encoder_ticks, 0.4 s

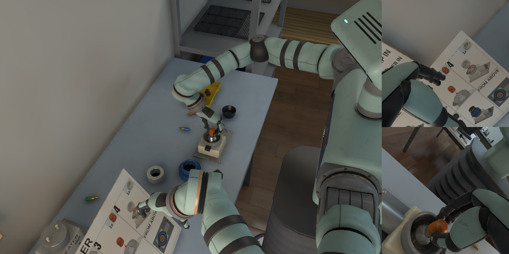R joints 76 39 -79 73 155 -121 -84, 433 -143 101, 0 -1 -100, -99 10 0, 15, tips 12 24 104, 20 51 105, 6 51 105. L joints -6 110 22 132 102 -71 74, 383 326 308, 0 0 -100, -100 0 0, 81, tips 13 10 103, 18 -89 104, 3 -90 105. Torso joints 314. Base. Camera 168 637 990, 28 -63 -73, -93 -37 -4
2910,2486,1148,2884,3816,674,1092,15,12,24,104,20,51,105,6,51,105,1976,3302,2293,3554,3213,1245,2888,81,13,10,103,18,-89,104,3,-90,105,314,0,0,2048

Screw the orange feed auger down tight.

2827,2636,1205,3029,3686,1074,1324,0,14,37,100,19,44,103,5,42,102,1975,3302,2292,3555,3212,1245,2889,81,13,10,103,18,-89,104,3,-90,105,314,0,0,2048
